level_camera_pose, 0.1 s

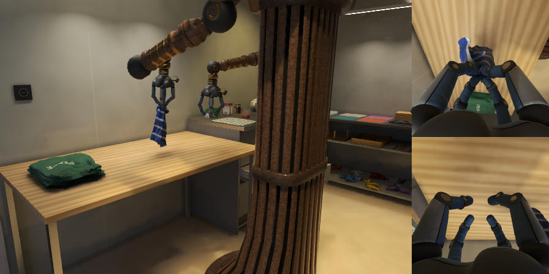R 29 261 1847, -6 100 5, -100 -6 -3, 54, tips 0 -37 179, 37 0 179, 0 37 179, -37 0 179. L -265 199 1782, -8 99 7, 100 7 2, 7, tips 0 15 174, 15 1 173, 0 -12 172, -15 1 173. Base. Camera 1319, 0 22 98, 100 0 0
R507565712494600505400494497054t500500500i500500500m500500500r500500500 L434550695492599507600507502007t500500500i500500500m500500500r500500500 B500500500

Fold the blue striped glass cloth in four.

R507566713495600504401496490054t500500501i500500501 L437552693490599509600509502000t500480486i469499477m500528478r531500478
